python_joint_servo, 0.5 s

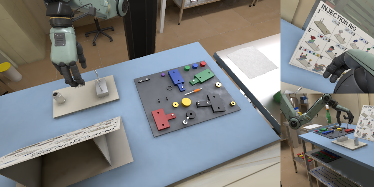R joints 14 16 111 14 -93 -20, 631 -66 176, 1 -1 -100, 98 19 1, 63, tips 19 15 148, 31 97 150, 8 98 150, -13 48 79. Torso joints 751. Base. Camera 936 246 600, -51 -14 -85, -20 98 -4
arm.servo_j([0.242, 0.287, 1.941, 0.251, -1.619, -0.344])
arm.gripper.move(0.063)
arm.move_thumb(0.019, 0.015, 0.148)
arm.move_index(0.031, 0.097, 0.150)
arm.move_middle(0.008, 0.098, 0.150)
arm.move_ring(-0.013, 0.048, 0.079)
torso.move(0.751)
base.move(0.000, 0.000, 0.000)

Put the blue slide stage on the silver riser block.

arm.servo_j([0.163, 0.253, 1.986, 0.426, -1.720, -0.563])
arm.gripper.move(0.064)
